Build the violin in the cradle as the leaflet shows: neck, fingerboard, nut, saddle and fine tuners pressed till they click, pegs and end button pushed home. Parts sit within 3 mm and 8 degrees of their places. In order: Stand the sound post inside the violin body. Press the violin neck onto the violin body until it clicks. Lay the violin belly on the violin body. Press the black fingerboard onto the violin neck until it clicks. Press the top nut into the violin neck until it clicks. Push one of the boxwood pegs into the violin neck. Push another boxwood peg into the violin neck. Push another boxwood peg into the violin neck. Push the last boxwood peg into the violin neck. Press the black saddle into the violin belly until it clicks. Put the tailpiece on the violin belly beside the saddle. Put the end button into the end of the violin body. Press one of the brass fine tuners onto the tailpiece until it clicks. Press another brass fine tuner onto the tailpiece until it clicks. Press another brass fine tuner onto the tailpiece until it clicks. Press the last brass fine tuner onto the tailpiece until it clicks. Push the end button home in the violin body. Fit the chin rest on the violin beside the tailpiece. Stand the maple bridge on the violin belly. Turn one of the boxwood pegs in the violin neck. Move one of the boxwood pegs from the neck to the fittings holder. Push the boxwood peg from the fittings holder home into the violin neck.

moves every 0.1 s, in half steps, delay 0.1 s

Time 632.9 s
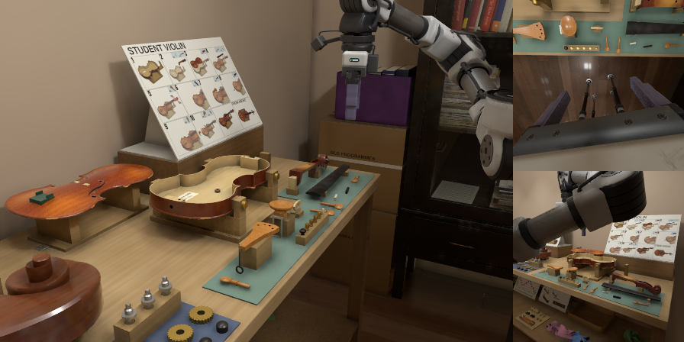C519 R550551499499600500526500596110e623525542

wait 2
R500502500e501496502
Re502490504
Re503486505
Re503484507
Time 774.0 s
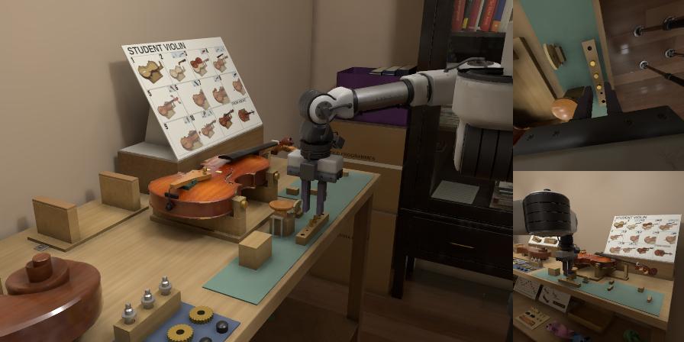C519 R530606489500600500587500451022e619537504

R500530500e499524503
R500518500e501516502
R500506500
hold
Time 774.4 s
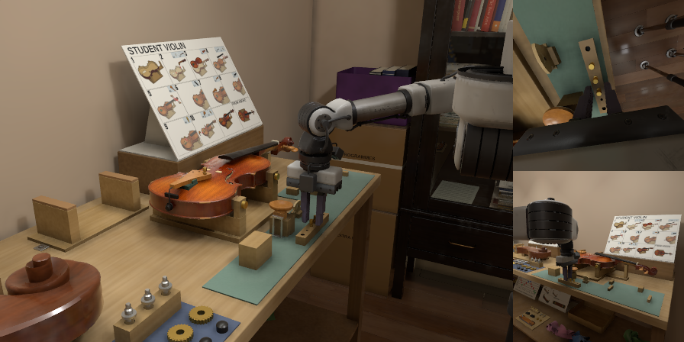C519 R530611489500600500587500451022e618541505

R500500500500500500478
hold
hold
hold
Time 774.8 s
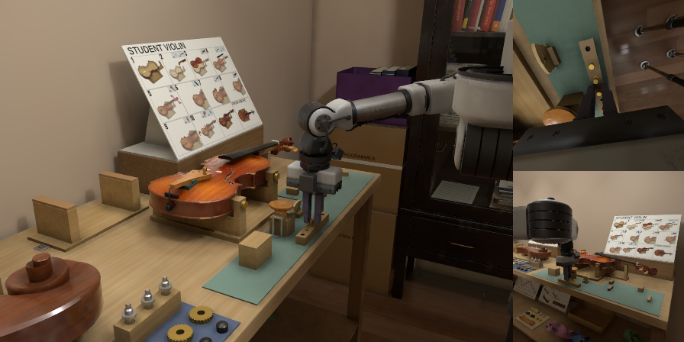C519 R530611489500600500587500451009e618541505

hold
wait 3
R500482500
R496462502500496500500
R486442504500478500500
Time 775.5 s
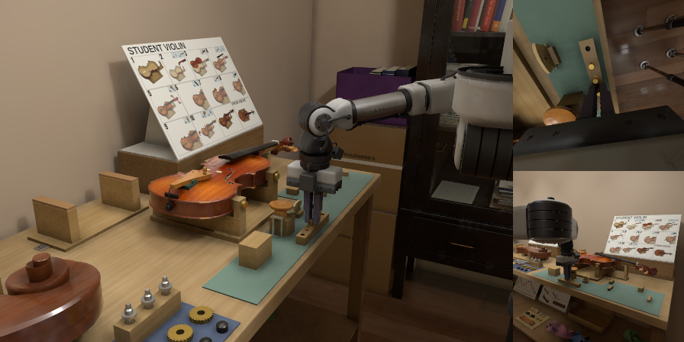C519 R530610489500600500587500451008e618540504

R470428507500462500500
R451424510500450500500
R435428513501442502500
R424436516501440502500
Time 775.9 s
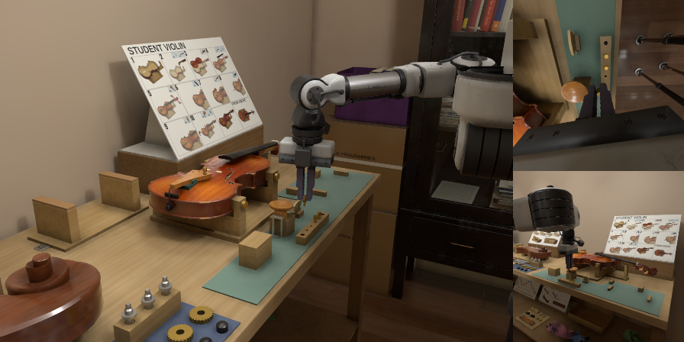C519 R524595490500600500597500474008e613533505

R417442517501440502500
R413448517501440502500
R409454519501440502500
R406462520501440502500
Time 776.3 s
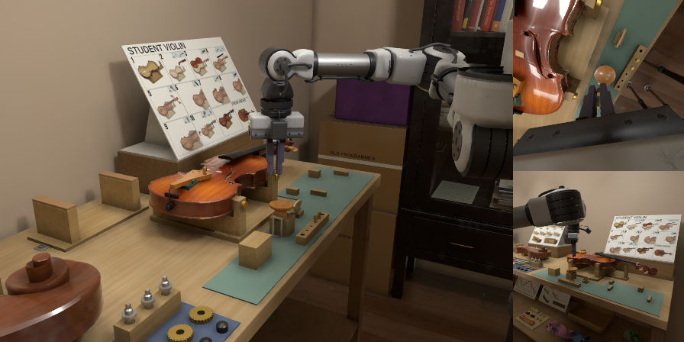C519 R506582493498600500598502519008e596530508

R404468521499440503500
R404476521499440503500
R403486519501440502500
R409504519501444502500
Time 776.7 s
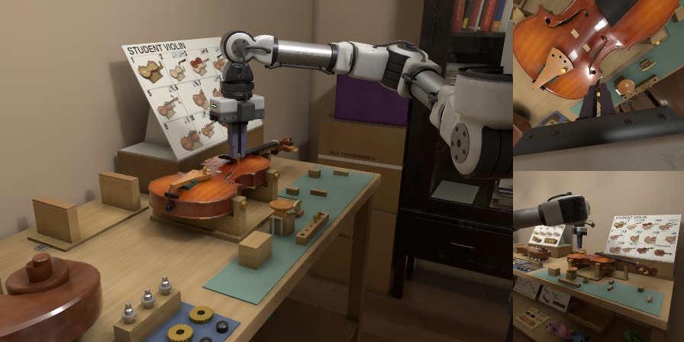C519 R485575497498600498580503560008e576529507

R422520517501450502500
R448526511501464502500
R472524507501476502500
R488516503
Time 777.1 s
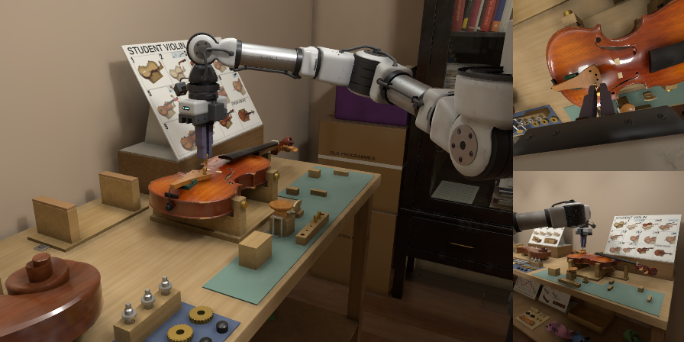C519 R469577500498600497553503585008e560532504

R496506502
hold
R501500502500500500500
hold
hold
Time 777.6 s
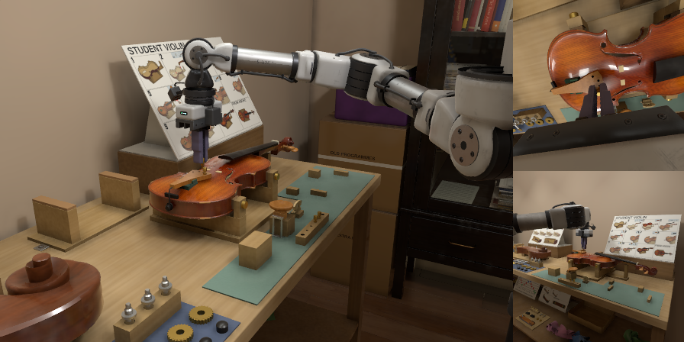C519 R468579501498600497549503587008e558533504

R502508499501500497500
R502514499
R500514500
R500510500
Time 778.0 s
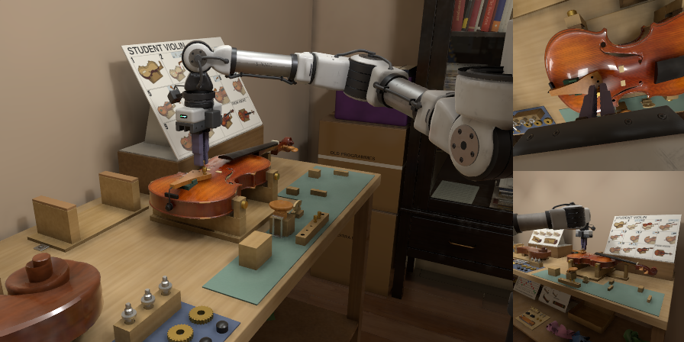C519 R468581501499600498549503587008e558533504

hold
hold
hold
R500510500
R500518500
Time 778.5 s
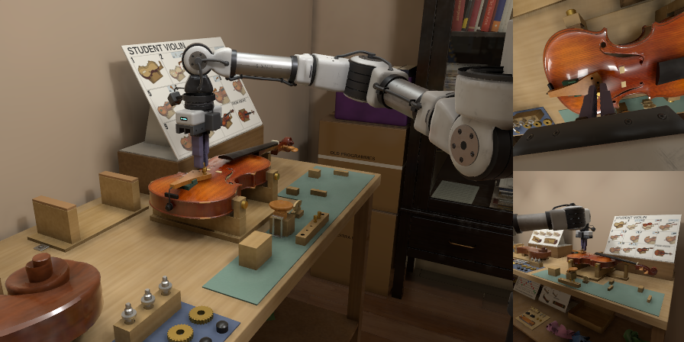C519 R468582501499600498549503587008e558534504

R500520500
R500518500
R500518500
hold
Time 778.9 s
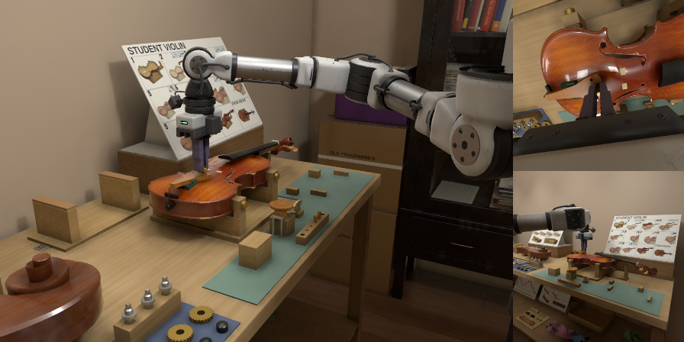C519 R468584501499600498549503587008e558535504

R500506500501500497500
R500496500503500496500
R500494500
hold
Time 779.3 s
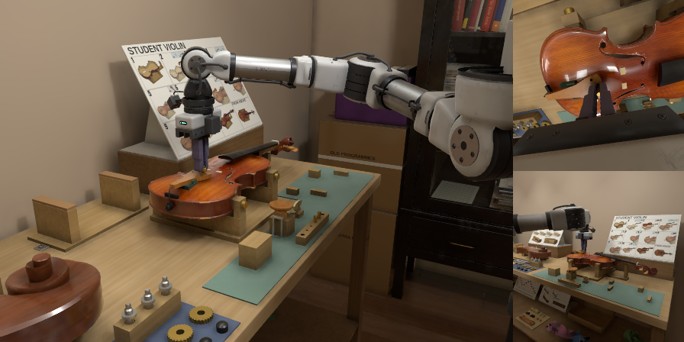C519 R468583501500600499549501587008e558535504

hold
hold
R500500500
R500502500500500500510
R500502500500500500508
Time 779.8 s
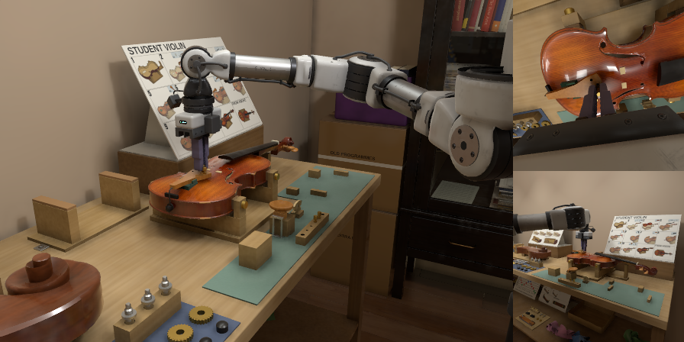C519 R468583501500600499549501587008e558534504

hold
hold
R500498500
R502482499
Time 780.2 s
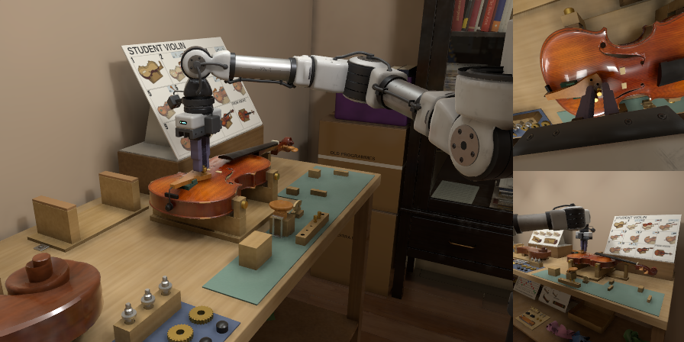C519 R468583501500600499549501587016e558534504

R511466499500506500506
R542458496500524500500
R574458492500542500500
R592466490500554500500
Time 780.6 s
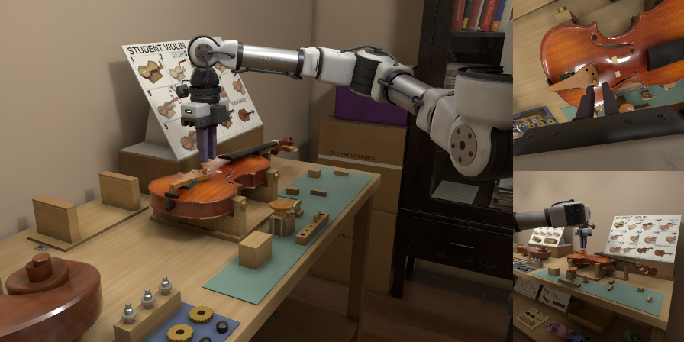C519 R474576500500600499559501581016e561531504

R603476489502558499500
R608486489500560500500
R609496488499560498500
R607510487499560498500
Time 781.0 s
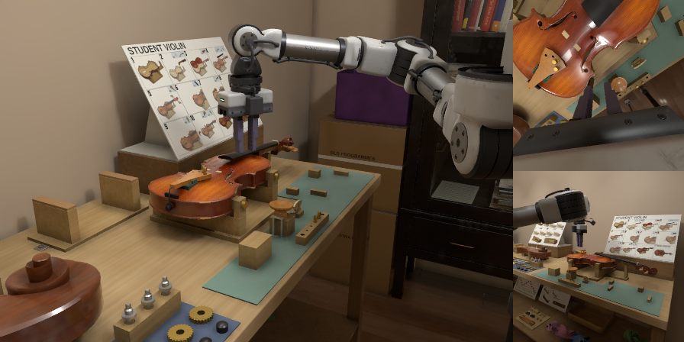C519 R496572498499600500587501549022e583527508

R604524486499560498500
R600540488499560498500
R592554490499560498500
R580570491500558500500
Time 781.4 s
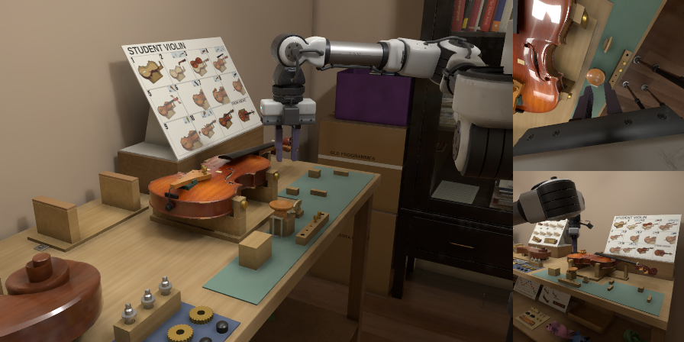C519 R518578496499600501600501506022e605527506

R566580491500558500500
R549584492499556498500
R533580495499550498500e531538494
R521562497500536500500e522532496
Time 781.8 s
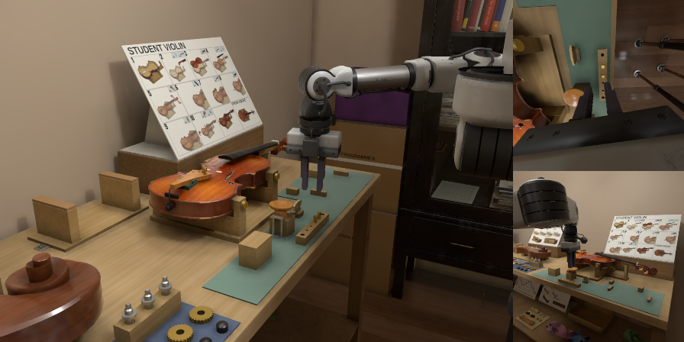C519 R531595494500600501593500464022e620532503

R511540499500522500500
R504518500500510500500
hold
hold
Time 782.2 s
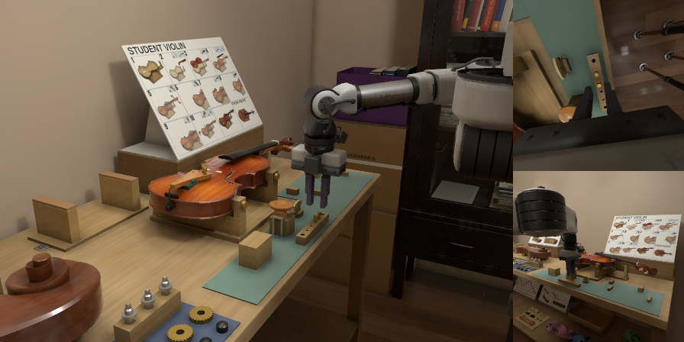C519 R533603494500600501587500451022e623537502

R500500500
R500504500
R500518500
R500534500
R500536500
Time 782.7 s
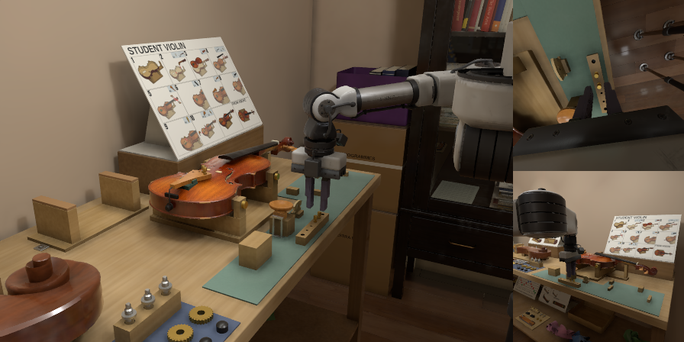C519 R533606494500600501587500451022e622537503

R500530500
R500518500
hold
hold
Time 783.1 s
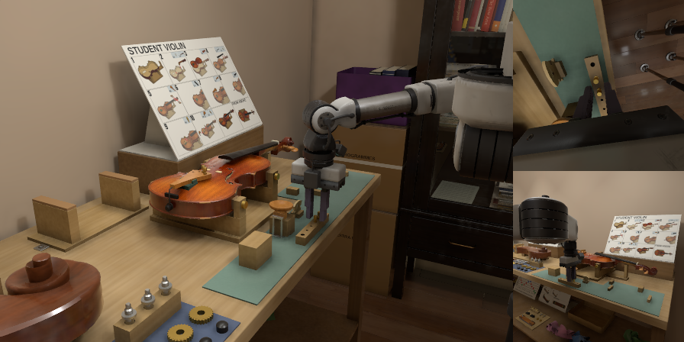C519 R533611494500600501587500451022e622540503

R500498500500500500478
hold
R500500500
hold
hold
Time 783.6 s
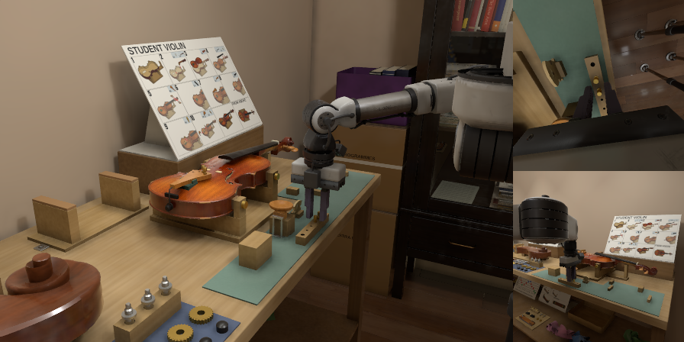C519 R533611494500600501587500451022e622540503

hold
hold
hold
R500484500
R496464500500498500500
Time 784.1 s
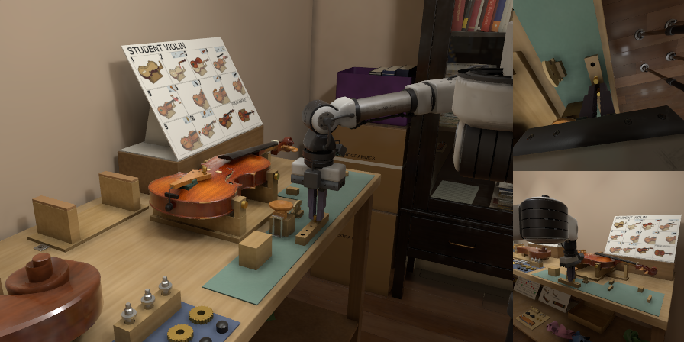C519 R533611494500600501587500451008e622540503

R481444502500482500500
R465432505500466500500
R447426510500456500500
R434424509501450502500
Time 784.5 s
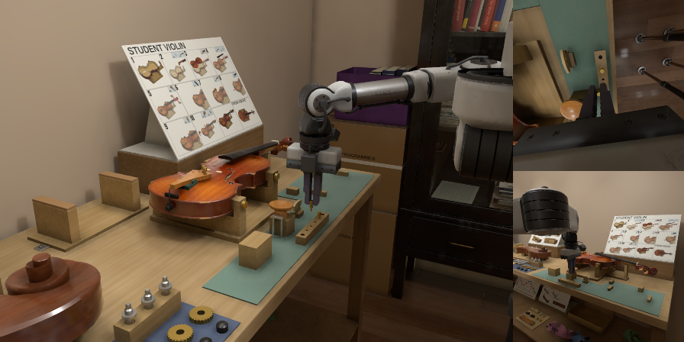C519 R529600495500600501593500463008e619535504

R427426510501448502500
R425432509498446501500
R419438512498446501500
R415440512501448502500
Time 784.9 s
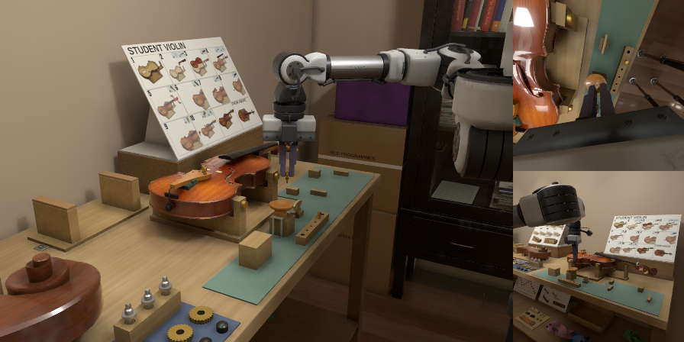C519 R514584497499600500600501501008e604529507

R413444512501448502500
R412450511501448502500
R407458513501448502500
R402470513501448502500
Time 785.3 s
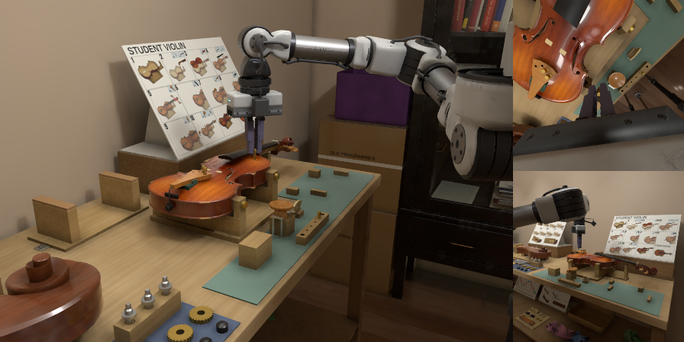C519 R495572499498600499592502539008e585526507

R402490513501448502500
R404510512499448503500
R421536511499450503500
R442556508501456502500
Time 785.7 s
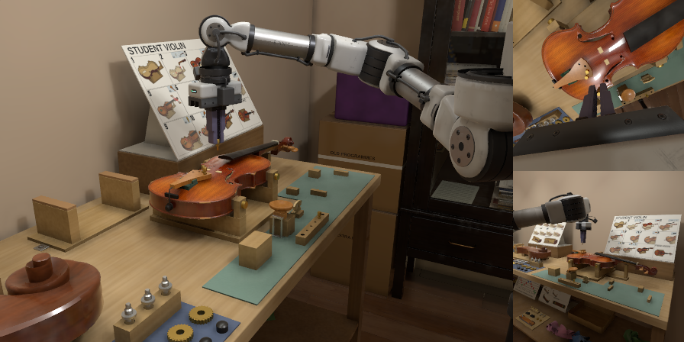C519 R474568501498600498570503572008e564527504

R466552507501470502500
R484536503501482502500
R496518502500490500500
R500506500
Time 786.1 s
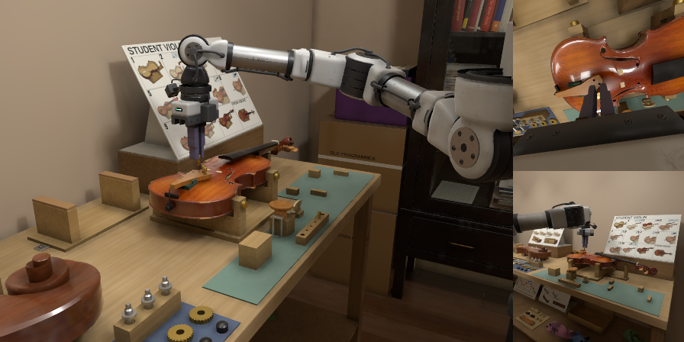C519 R465578502498600497550504586008e556533503

hold
hold
R500508500
R500514500503500501500
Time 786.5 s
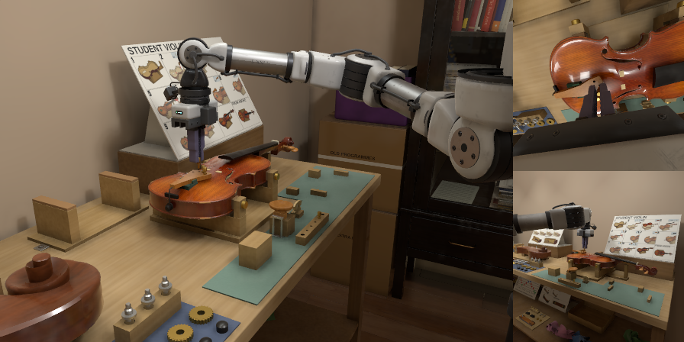C519 R465579502498600497549503587008e556533503

R501514502
R503510501
R502506499
hold
